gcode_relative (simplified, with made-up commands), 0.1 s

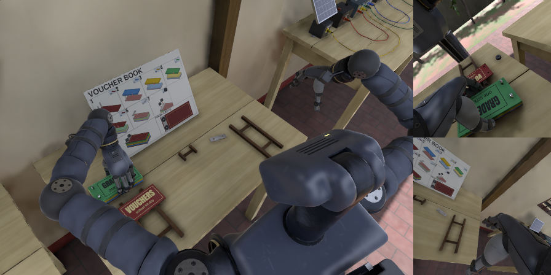R 399 -350 312, 0 0 -100, 100 0 0, 96, tips 15 -12 123, 21 106 124, 4 106 125, -13 107 122, -28 104 102. L 514 269 41, 0 12 -99, 98 20 3, 70, tips 16 -4 124, 21 -89 125, 4 -89 125, -12 -89 121, -27 -85 109. Base. Camera -34 313 928, 52 -37 -77, -47 -88 10

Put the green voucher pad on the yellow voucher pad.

T2 G91 G1 X0.0 Y0.0 Z0.0 A0.0 B0.0 C0.0 S75.6
T2 M100 (thumb) 0.0 1.5 0.0
T2 M100 (index) 0.0 -1.6 0.0
T2 M100 (middle) 0.0 -2.1 0.0
T2 M100 (ring) -0.1 -2.0 0.0
T2 M100 (little) 0.0 -1.2 0.0
